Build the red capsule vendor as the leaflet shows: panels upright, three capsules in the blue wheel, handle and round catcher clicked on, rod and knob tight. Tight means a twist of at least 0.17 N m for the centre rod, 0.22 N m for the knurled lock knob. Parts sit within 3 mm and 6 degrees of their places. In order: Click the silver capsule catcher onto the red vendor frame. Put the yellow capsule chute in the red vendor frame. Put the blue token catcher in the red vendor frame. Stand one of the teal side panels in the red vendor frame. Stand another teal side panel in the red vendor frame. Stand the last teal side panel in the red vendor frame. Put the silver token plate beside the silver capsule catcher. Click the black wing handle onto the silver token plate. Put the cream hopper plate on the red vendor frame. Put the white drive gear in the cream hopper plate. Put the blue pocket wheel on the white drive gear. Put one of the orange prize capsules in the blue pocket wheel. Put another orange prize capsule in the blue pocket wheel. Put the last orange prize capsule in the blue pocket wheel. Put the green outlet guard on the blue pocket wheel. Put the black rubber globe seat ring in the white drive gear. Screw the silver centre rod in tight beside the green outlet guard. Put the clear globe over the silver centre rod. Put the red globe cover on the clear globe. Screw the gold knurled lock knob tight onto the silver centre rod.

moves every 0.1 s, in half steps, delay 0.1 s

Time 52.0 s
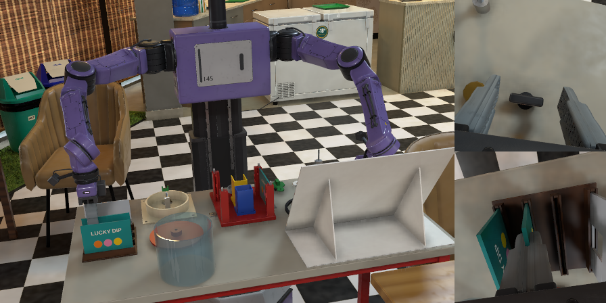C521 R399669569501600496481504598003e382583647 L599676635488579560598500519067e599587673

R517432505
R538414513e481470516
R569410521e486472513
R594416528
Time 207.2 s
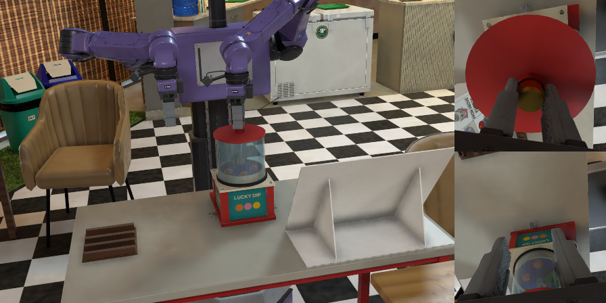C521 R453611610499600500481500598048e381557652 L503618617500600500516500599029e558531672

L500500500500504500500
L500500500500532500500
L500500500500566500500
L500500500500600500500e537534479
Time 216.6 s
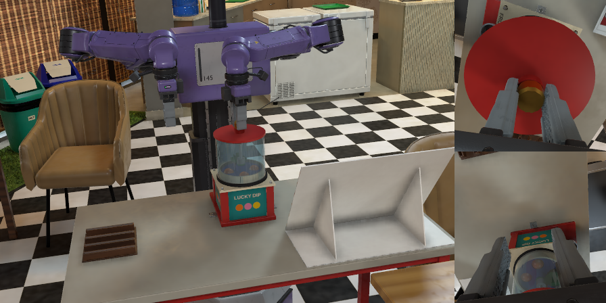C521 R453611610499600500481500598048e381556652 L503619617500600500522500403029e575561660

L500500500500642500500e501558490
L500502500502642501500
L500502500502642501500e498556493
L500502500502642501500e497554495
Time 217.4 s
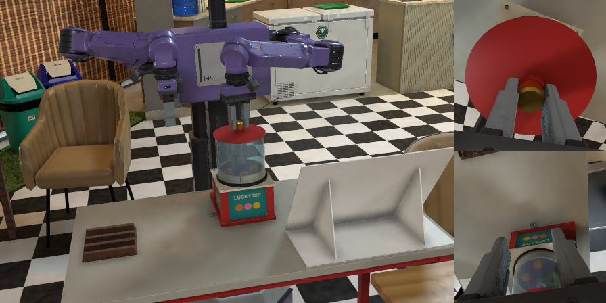C521 R453611610499600500481500598048e381556653 L503619617500600500403500476029e575578658

L500502500500630500500e487556501
L500502500500616500500
L500502500500580500500
hold
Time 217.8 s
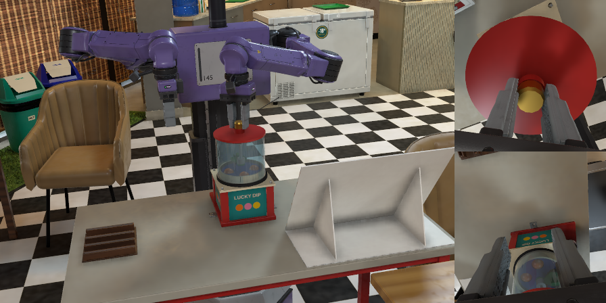C521 R453611610499600500481500598048e381556652 L503619617500600500411500546029e573586658

L500502500500518500500
hold
hold
hold
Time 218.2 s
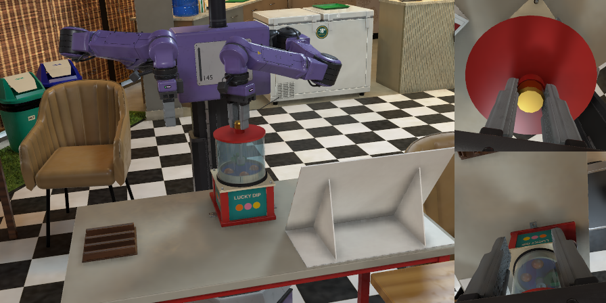C521 R453611610499600500481500598048e381556652 L503619617500600500422500563029e573588658

L500502500500500500511
hold
hold
hold
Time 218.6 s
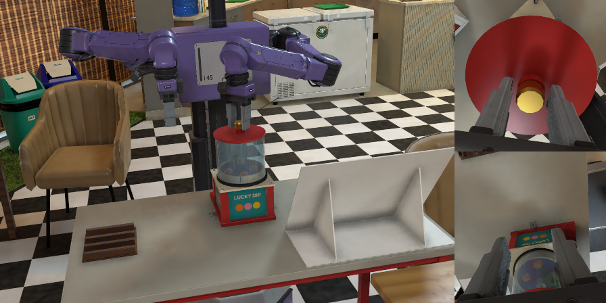C521 R453611610499600500481500598048e381556652 L503619617500600500422500563040e573588658

L501498502500494500500
L501498502500468500500
L502498501500434500500e508480500
L500500500500400500500
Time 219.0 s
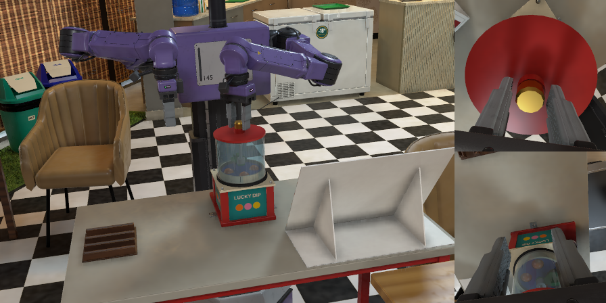C521 R453611610499600500481500598048e381556652 L503619617500600500417500556040e573588658

L500500500500378500500
L500500500500366500500e511446499
L500498500500360500500
L500498500500358500500e509450505
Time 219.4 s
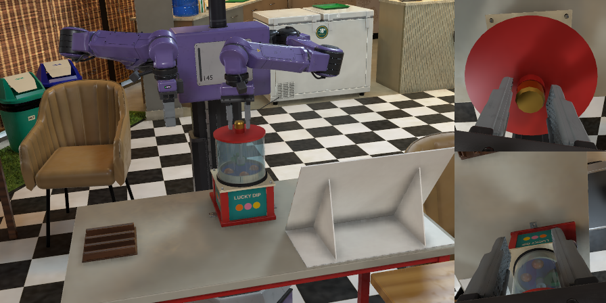C521 R453611610499600500481500598048e381556652 L503619617501600500400500495040e575581658

L501498498500358500500
L500500500500358500500e505452505
L500498500500358500500
L500498500500360500500e502450507
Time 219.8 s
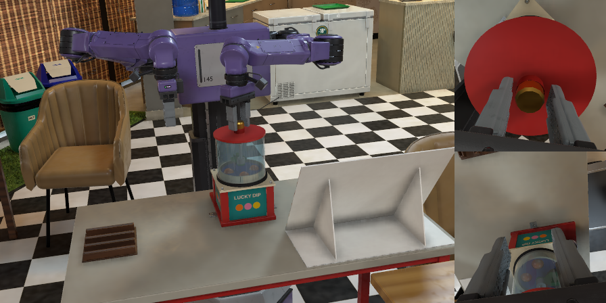C521 R453611610499600500481500598048e381557653 L503619617501600500432501426040e576573658

L500500500500360500500
L500500500499358502500e499448510
L500500500500358500500e495448511
L502500501500358500500
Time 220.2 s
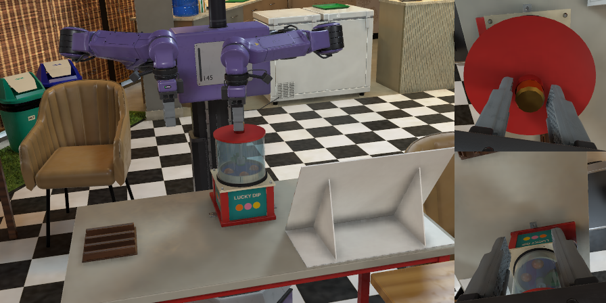C521 R453611610499600500481500598048e381556652 L503619617500600500503500400040e575564659

L499498502500358500500e490450512
L500498500500358500500
L500498500500358500500e488450513
L500498500500358500500
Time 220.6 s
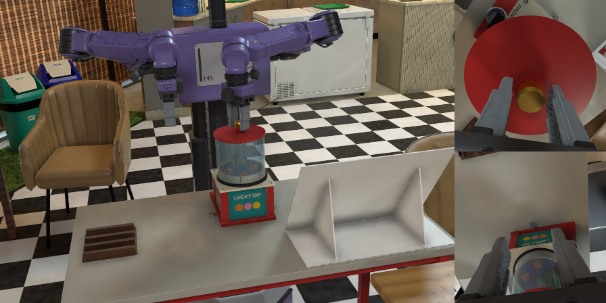C521 R453611610499600500481500598048e381556652 L503619617500600500572500431040e574556661

L500500500500358500500e481450516
L500500500500360500500
L502500501500360500500e476450520
L500498500499358502500
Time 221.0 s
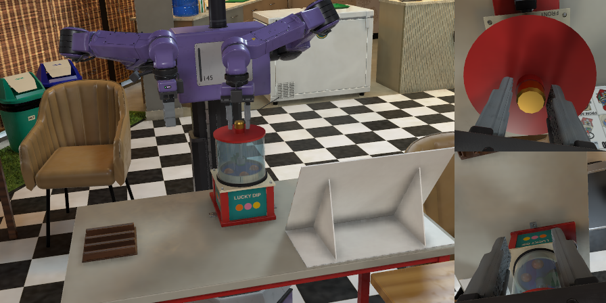C521 R453611610499600500481500598048e381556652 L503619617500600501600500501040e571547664

L500498500499358502500e471448523
L500498500500358500500
L500498500500360500500e463452523
L501498498500370500500
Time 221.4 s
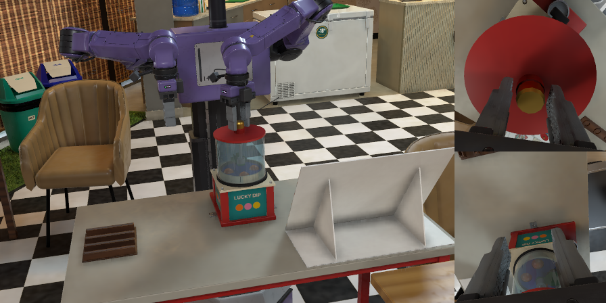C521 R453611610499600500481500598048e381556652 L503619617500600500571500571040e566539667

L501498498500384500500
L502500501500420500500e475476514
hold
L502500501
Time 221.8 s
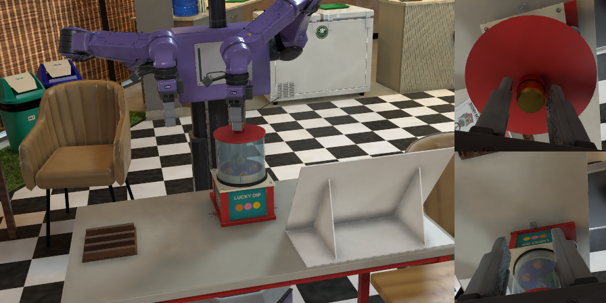C521 R453611610499600500481500598048e381556652 L503619617500600500520500598040e560532671

L502500501500496500460
hold
hold
L500500500
L500500500500504500500
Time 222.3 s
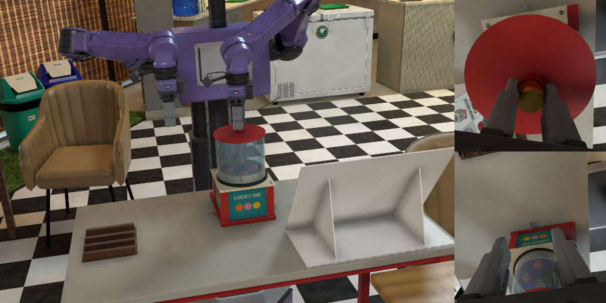C521 R453611610499600500481500598048e381556652 L503619617500600500516500599028e560532671

L500500500500530500500
L500500500500564500500
L500500500500598500500e534534481
L500500500499618502500
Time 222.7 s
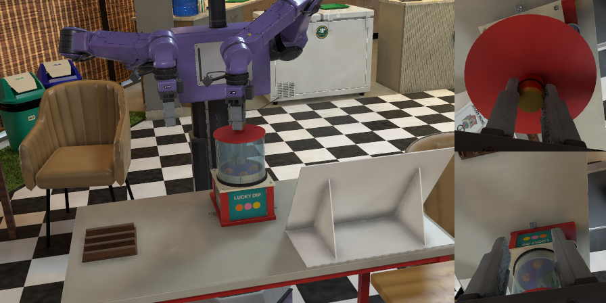C521 R453611610499600500481500598048e381556652 L503619617500600500534500594028e560533670

L500500500499630502500e544550475
L500500500499634502500
L500500500500636500500e537554477
L500500500500638500500
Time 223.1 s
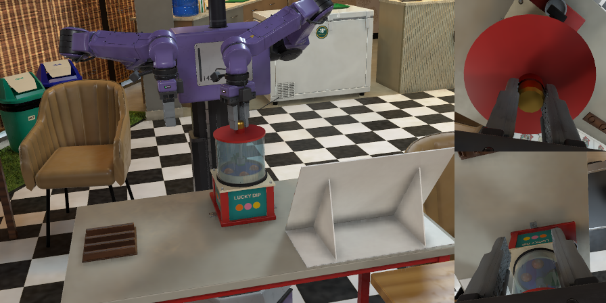C521 R453611610499600500481500598048e381556652 L503619617500600500586500550028e567540667

L500500500500638500500e531556479
L500500500500638500500
L500500500502636501500e524558482
L500502500502636501500
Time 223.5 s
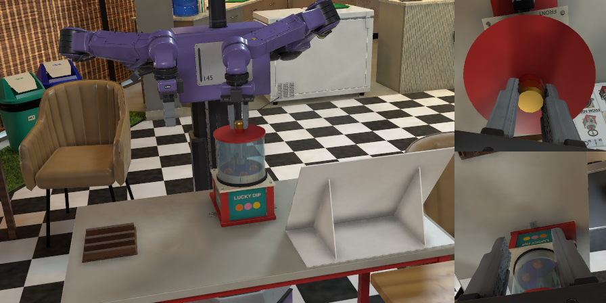C521 R453611610499600500481500598048e381556652 L503619617500600500597500478028e571548664

L500502500502636501500
L500502500500636500500e514556485
L500502500500638500500
L500502500500638500500
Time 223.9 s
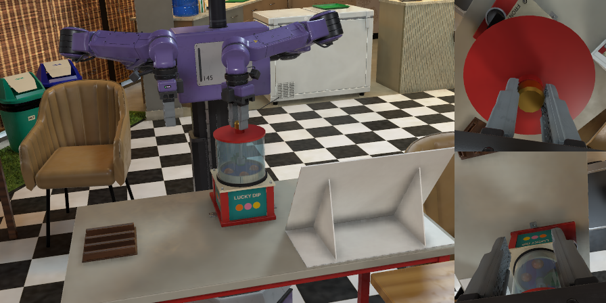C521 R453611610499600500481500598048e381556652 L503619617500600500549500413028e575558661

L500502500502638501500e509554490
L500502500502636501500
L500502500502628501500e505558491
L500502500500618500500
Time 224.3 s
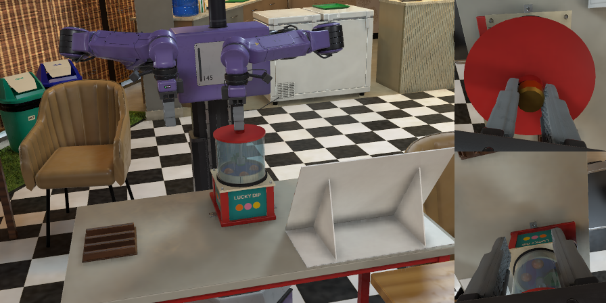C521 R453611610499600500481500598048e381556652 L503619617500600500487500401028e576564659

L500502500500604500500
L500502500500592500500
L500502500500586500500e497536495
L500502500500582500500
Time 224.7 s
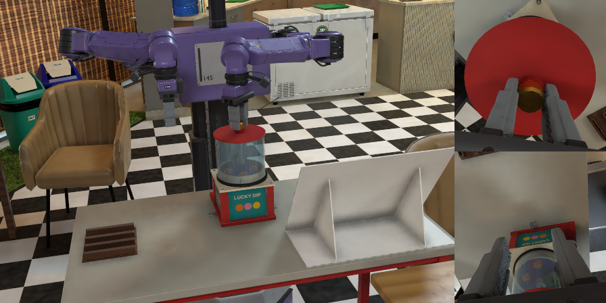C521 R453611610499600500481500598048e381556652 L503619617500600500437500422029e576570659

L500502500500582500500
L499502502500576500500
L499502502500556500500
hold
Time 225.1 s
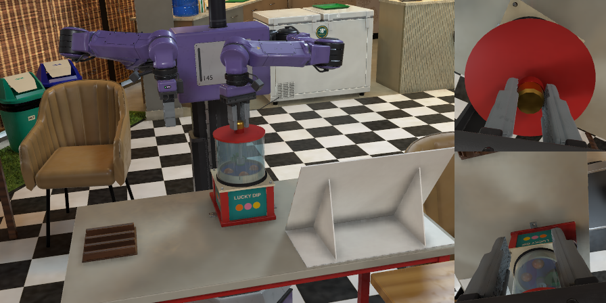C521 R453611610499600500481500598048e381556652 L503619617500600500411500455029e576575658

hold
hold
hold
hold
L501502502500502500512
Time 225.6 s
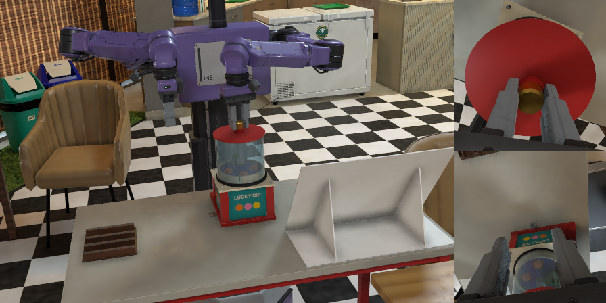C521 R453611610499600500481500598048e381556652 L503619617500600500407500463028e576576658

hold
hold
hold
L500488500e498500499
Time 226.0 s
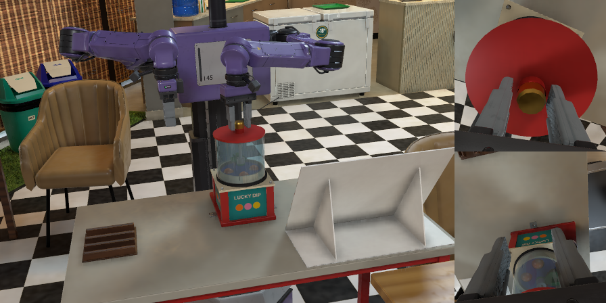C521 R453611610499600500481500598048e381556652 L504619617500600500407500464040e576576658

L500470500e496488499
L512454503500492500500
L537446510500480500500
L564452516500466500500
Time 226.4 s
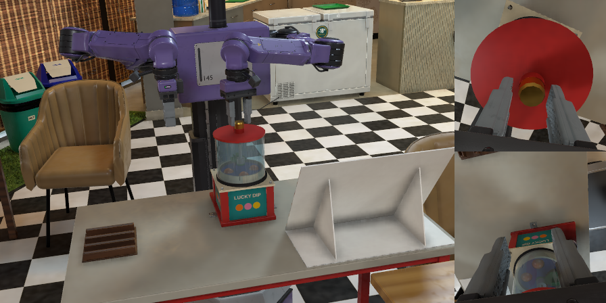C521 R453611610499600500481500598048e381556652 L504615617500600500407500463040e576575658

L583466521502458501500e571468536
L593484524502452501500e579476545
L597494525502450501500e580486549
L599502525501448498500e579490553
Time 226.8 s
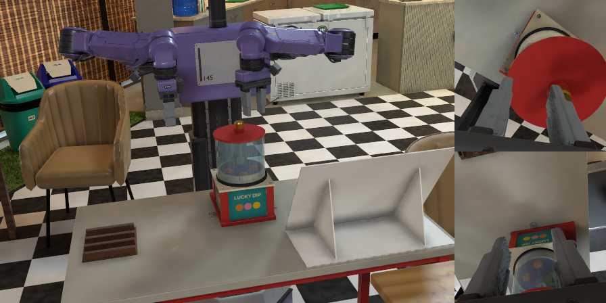C521 R453611610499600500481500598048e381556652 L517610620500600500418500443040e585569663

L598504527502448499500e576494556
L598506527502448499500
L599508525502448501500
L599508525500450500500
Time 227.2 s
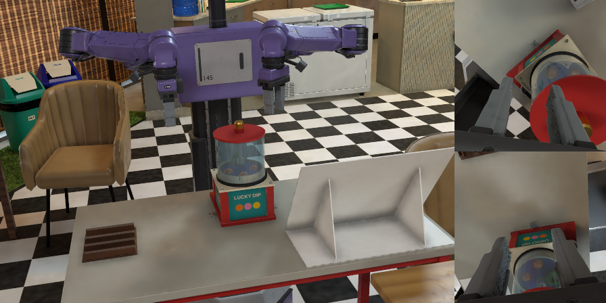C521 R453611610499600500481500598048e381556652 L532610624500600500437500422040e598568672

L597506525500450500500e562502569
L587504522501456498500
L571502520502462499500
L548502513502474499500
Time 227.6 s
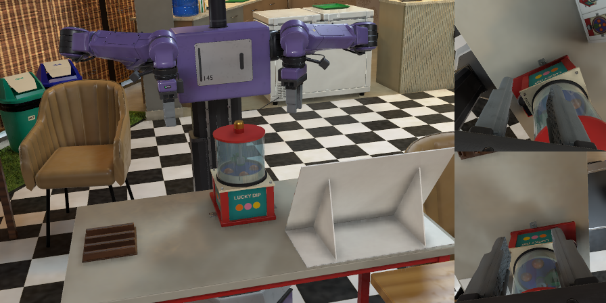C521 R453611610499600500481500598048e381556652 L547611628500600500459500409040e608568683

L527500507
hold
hold
hold
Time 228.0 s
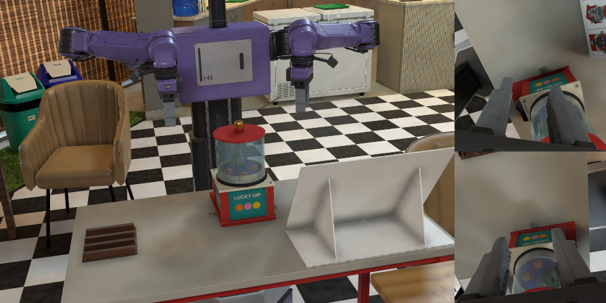C521 R453611610499600500481500598048e381556652 L551611629500600500468500405040e611568687

hold
hold
L500500500
hold
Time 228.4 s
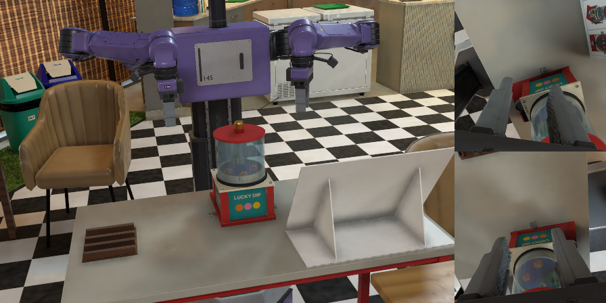C521 R453611610499600500481500598048e381556652 L552611629500600501468501405040e611568687

hold
hold
hold
hold
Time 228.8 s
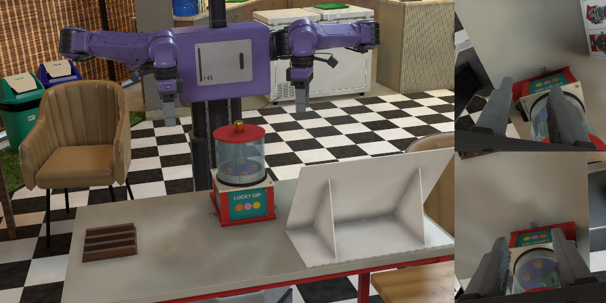C521 R453611610499600500481500598048e381556652 L552611629500600501468501405040e611568687

done
